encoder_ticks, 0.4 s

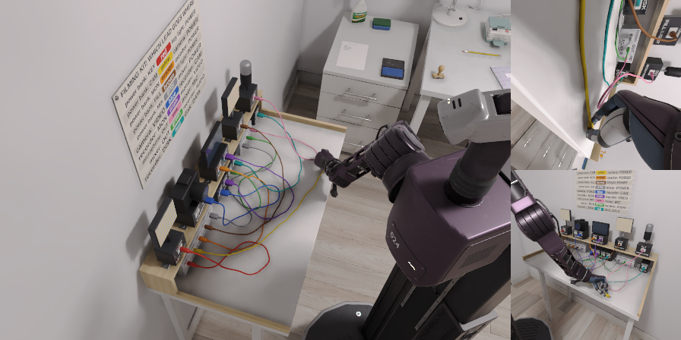R joints -48 32 8 68 -34 -52 77, -65 -580 791, -64 -46 -61, 59 -81 -1, 1, tips 11 30 104, 15 49 105, 5 38 53, -8 34 48, -18 33 44. Torso joints 824. Base. Camera 556 296 2048, -22 -58 -78, -93 36 0
1500,2417,2140,2825,1664,1455,2921,1,11,30,104,15,49,105,5,38,53,-8,34,48,-18,33,44,824,0,0,2048

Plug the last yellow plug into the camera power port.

1501,2418,2139,2823,1665,1458,2922,0,15,47,97,17,32,98,5,38,53,-8,34,48,-16,32,46,824,0,0,2048
